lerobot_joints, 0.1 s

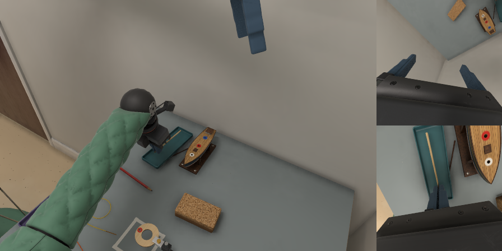R joints 64 25 -74 96 -119 83 15, 811 44 45, 19 18 -97, 78 -63 3, 2. L joints 107 11 -89 65 97 -78 52, 976 -119 487, 31 -26 -91, 9 96 -25, 110. Torso joints 672. Camera 844 -514 665, 8 73 -68, 100 -7 4
{"right_j1.pos": 64.4, "right_j2.pos": 24.6, "right_j3.pos": -74.0, "right_j4.pos": 95.8, "right_j5.pos": -119.0, "right_j6.pos": 82.6, "right_j7.pos": 15.2, "right_grip.pos": 2, "left_j1.pos": 107.2, "left_j2.pos": 11.5, "left_j3.pos": -88.6, "left_j4.pos": 64.6, "left_j5.pos": 97.0, "left_j6.pos": -77.8, "left_j7.pos": 51.7, "left_grip.pos": 100, "t1.pos": 671.6}

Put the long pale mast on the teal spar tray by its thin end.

{"right_j1.pos": 62.7, "right_j2.pos": 25.0, "right_j3.pos": -73.5, "right_j4.pos": 95.5, "right_j5.pos": -119.5, "right_j6.pos": 80.3, "right_j7.pos": 16.5, "right_grip.pos": 0, "left_j1.pos": 107.2, "left_j2.pos": 11.5, "left_j3.pos": -88.6, "left_j4.pos": 64.6, "left_j5.pos": 97.0, "left_j6.pos": -77.8, "left_j7.pos": 51.7, "left_grip.pos": 100, "t1.pos": 671.7}
